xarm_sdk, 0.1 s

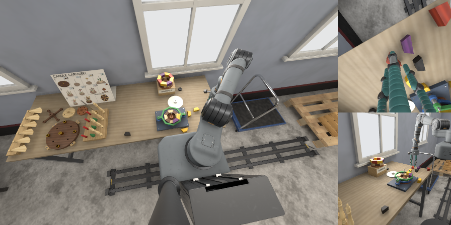R 481 -298 54, 0 0 -100, -96 -26 0, 51. Base. Camera 3 159 940, 46 -7 -89, -16 -99 0
arm.set_servo_cartesian([480.7, -297.7, 54.2, 180.0, 0.1, -74.7])
arm.set_gripper_position(342)
base.move(0.0, 0.0, 0.0)

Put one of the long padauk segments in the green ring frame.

arm.set_servo_cartesian([480.8, -296.7, 46.2, 180.0, 0.0, -74.7])
arm.set_gripper_position(341)
